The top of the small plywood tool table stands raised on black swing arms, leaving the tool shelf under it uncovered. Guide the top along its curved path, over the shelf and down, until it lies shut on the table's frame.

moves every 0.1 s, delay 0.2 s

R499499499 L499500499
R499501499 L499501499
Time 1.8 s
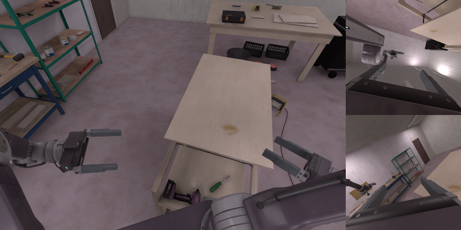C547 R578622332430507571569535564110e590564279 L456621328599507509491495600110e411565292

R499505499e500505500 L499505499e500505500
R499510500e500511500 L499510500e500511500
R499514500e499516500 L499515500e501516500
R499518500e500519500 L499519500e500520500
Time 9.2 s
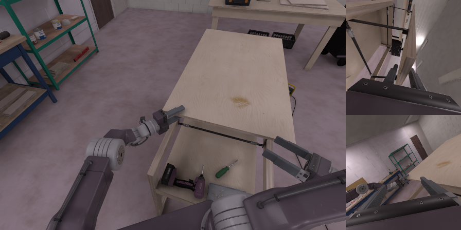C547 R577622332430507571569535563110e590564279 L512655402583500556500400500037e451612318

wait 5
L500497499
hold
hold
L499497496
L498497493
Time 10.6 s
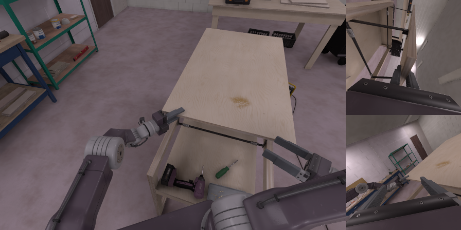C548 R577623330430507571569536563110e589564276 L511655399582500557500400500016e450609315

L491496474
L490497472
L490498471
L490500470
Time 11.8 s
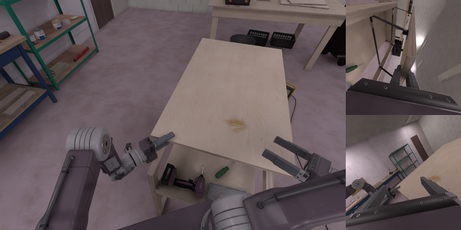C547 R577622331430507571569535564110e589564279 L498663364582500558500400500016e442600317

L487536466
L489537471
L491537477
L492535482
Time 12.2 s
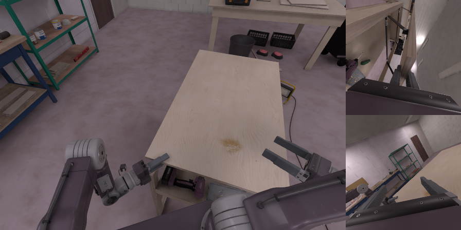C547 R577622332430507571569536564110e590564279 L493678350582500557500400500016e437612318

L494532487
L495527491
L497518494
L497513496
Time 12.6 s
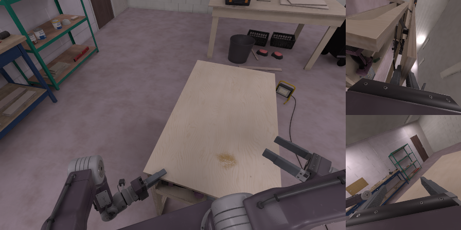C547 R578622331430507571569536563110e590564279 L490697341583500556500400500017e432634312

L498508498
L498507498
L498504499
L498503499
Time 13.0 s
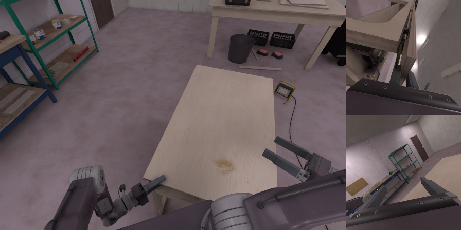C547 R577622331430507571569536563110e590564278 L490703339583500556500400500016e431640309

L499501500
L499500500
L499498500
L499497500
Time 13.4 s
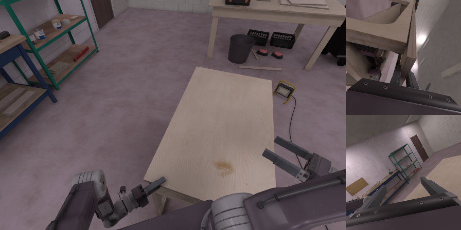C547 R577622331430507571569536563110e590564278 L490707339583500556500400500016e431644307

hold
hold
L498500500500499500540
L498499499500499500540
L498498499500499500540
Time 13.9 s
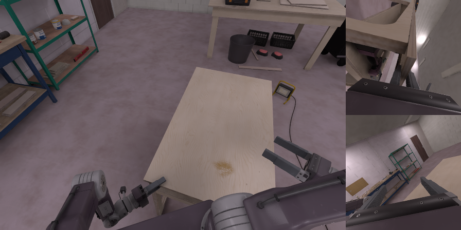C547 R577622331430507571569536563110e590564279 L490708339583500556500400500016e431644307

L498500498500500500540
L498501498500500500520
L497501497
L492500494
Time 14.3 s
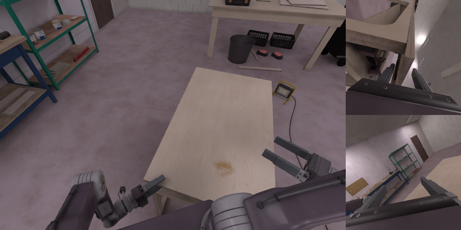C547 R577622332430507571569535564110e590564279 L489707339583500556500400499058e431644307

L486500490
L478500485
L472500480
L468500478
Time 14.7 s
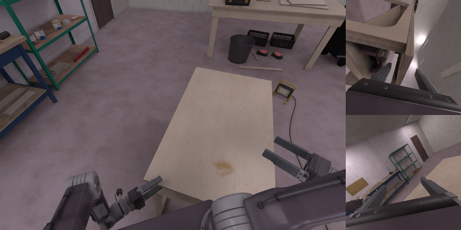C547 R577622332430507571569536564110e590564279 L485707336583500556500400500077e427645306

L468499478
L473499481
L479500485
L486500490
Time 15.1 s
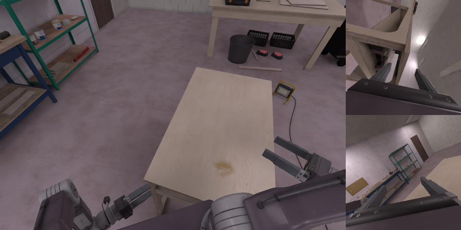C547 R578622332430507571569535564110e590564279 L471707326582500557500400500077e408645297

L491500494
hold
hold
hold
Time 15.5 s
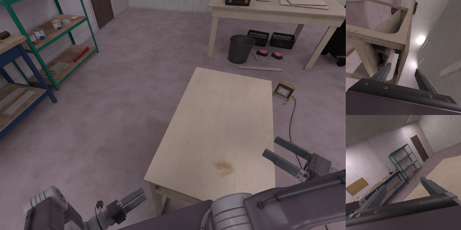C547 R578622332430507571569535564110e590564279 L466707324583500557500400500077e403645293

hold
hold
L499501500
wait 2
R499499500
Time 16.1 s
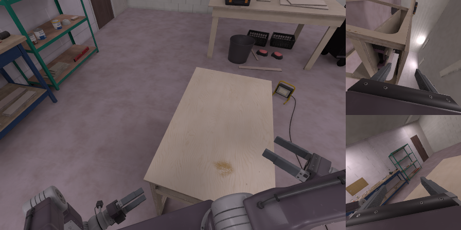C547 R578622332430507571569535564110e590564279 L466708324583500556500400500077e403645293

hold
hold
hold
hold
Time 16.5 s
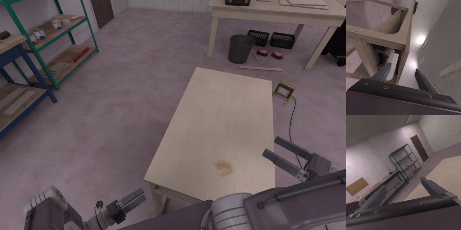C547 R578622332430507571569535563110e590564279 L466708324583500556500400500077e403645293

hold
hold
hold
hold
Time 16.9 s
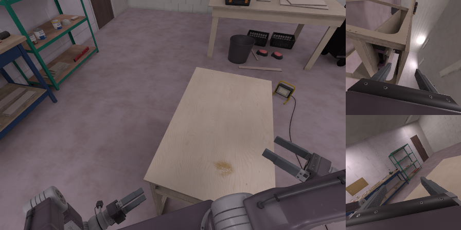C547 R578622332430507571569535563110e590564279 L466708324583500556500400500077e403645293

done
